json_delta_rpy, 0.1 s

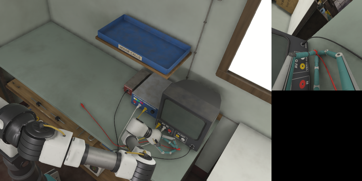R 593 -539 14, 42 -69 -59, -30 50 -81, 9, tips 0 -11 199, 9 5 198, -10 5 198. Base. Camera -183 -690 1283, 58 34 -74, 57 -81 8

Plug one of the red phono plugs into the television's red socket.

{"arm": {"position": {"x": -0.3, "y": -1.4, "z": -0.2}, "rotation": {"roll": -1.0, "pitch": -0.7, "yaw": -0.3}, "grip": 0.07, "middle": {"middle_x": -1.0, "middle_y": 0.9, "middle_z": 0.6}}}
